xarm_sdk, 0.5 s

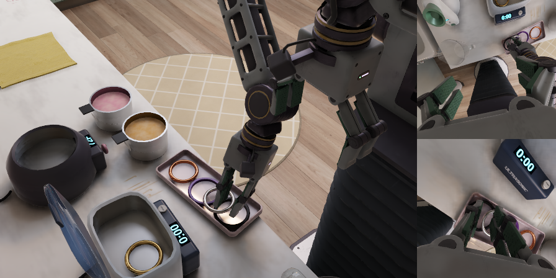R 441 -198 55, 37 1 -93, 37 -92 14, 26. L 428 -44 359, 0 0 -100, 0 -100 0, 112. Camera 792 208 755, -42 -58 -70, -81 58 0
right.set_servo_cartesian([441.1, -198.3, 54.6, 171.7, -20.1, 25.1])
right.set_gripper_position(198)
left.set_servo_cartesian([427.8, -44.0, 358.8, -179.9, 0.1, 0.1])
left.set_gripper_position(850)

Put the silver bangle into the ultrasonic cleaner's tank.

right.set_servo_cartesian([441.7, -199.5, 43.6, 171.8, -20.1, 25.1])
left.set_servo_cartesian([427.6, -44.1, 358.9, -180.0, 0.1, 0.1])
